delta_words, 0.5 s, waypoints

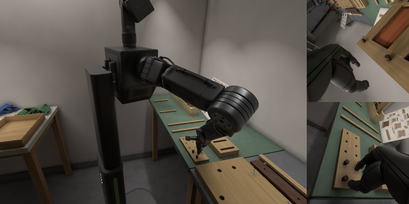R 234 566 675, 0 100 0, 20 0 98, 14, tips 12 21 104, 13 58 106, 5 37 63, -8 34 56, -18 33 50. L 235 303 1358, 99 1 16, -16 -18 97, 22, tips 12 -15 104, 13 -63 105, 6 -36 62, -8 -34 55, -17 -32 50. Base. Camera 640, 0 39 92, 100 0 0

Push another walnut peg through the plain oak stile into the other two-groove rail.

R down 36 away 1 tipaway 0t500500500i500500500m500500500r501500500l499500500 L right 0 close 1t501500500i500500500m500500500r500500500l500500500 B500500500
